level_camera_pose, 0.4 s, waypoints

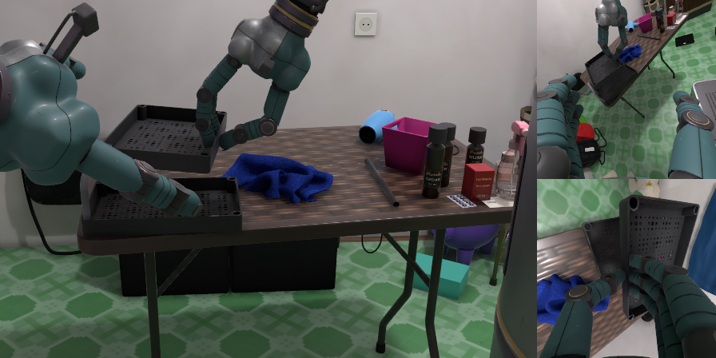R -84 358 1130, -52 86 3, -85 -52 4, 0, tips 0 -17 231, 37 12 234, 0 12 234, -37 12 234. L -186 247 731, 30 45 84, 75 43 -50, 202, tips 0 120 232, 37 -117 234, 0 -117 234, -37 -117 234. Camera 511, 1 37 93, 100 -1 0
R479590532448586503415448504000t500500500i500500500m500500500r500500500 L454562433530545584575543450202t500500500i500500500m500500500r500500500

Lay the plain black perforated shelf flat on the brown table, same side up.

R469584557457587525426450546000t500514494i500494498m500492497r500493498 L453562433530545584575543450202
